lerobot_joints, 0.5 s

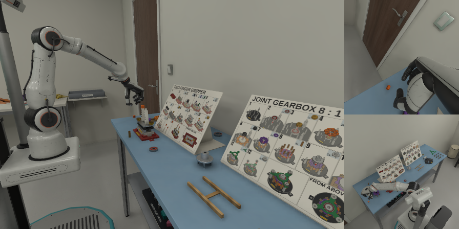R joints -30 6 110 -12 32 -4, 571 307 96, 0 -3 -100, 88 48 -1, 16, tips 24 40 155, 24 93 157, 9 61 105, -14 57 94, -31 55 85. Torso joints 417. Base. Camera 232 -1001 387, 43 86 -26, 89 -45 -1
{"j1.pos": -29.8, "j2.pos": 6.4, "j3.pos": 109.7, "j4.pos": -12.4, "j5.pos": 31.9, "j6.pos": -4.4, "grip.pos": 12, "thumb_x.pos": 24.4, "thumb_y.pos": 39.8, "thumb_z.pos": 154.9, "index_x.pos": 24.3, "index_y.pos": 93.3, "index_z.pos": 156.6, "middle_x.pos": 9.3, "middle_y.pos": 61.4, "middle_z.pos": 105.0, "ring_x.pos": -13.7, "ring_y.pos": 56.9, "ring_z.pos": 93.6, "little_x.pos": -30.6, "little_y.pos": 55.1, "little_z.pos": 84.7, "t1.pos": 417.5, "forward.pos": 0.0, "left.pos": 0.0, "turn_left.pos": 0.0}

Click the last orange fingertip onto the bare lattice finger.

{"j1.pos": -30.1, "j2.pos": 9.4, "j3.pos": 111.0, "j4.pos": -6.8, "j5.pos": 25.7, "j6.pos": -5.8, "grip.pos": 12, "thumb_x.pos": 24.4, "thumb_y.pos": 39.6, "thumb_z.pos": 154.9, "index_x.pos": 24.2, "index_y.pos": 92.8, "index_z.pos": 156.6, "middle_x.pos": 9.2, "middle_y.pos": 61.4, "middle_z.pos": 104.6, "ring_x.pos": -13.7, "ring_y.pos": 56.7, "ring_z.pos": 93.2, "little_x.pos": -30.4, "little_y.pos": 55.1, "little_z.pos": 84.7, "t1.pos": 417.5, "forward.pos": 0.1, "left.pos": 0.0, "turn_left.pos": 0.0}
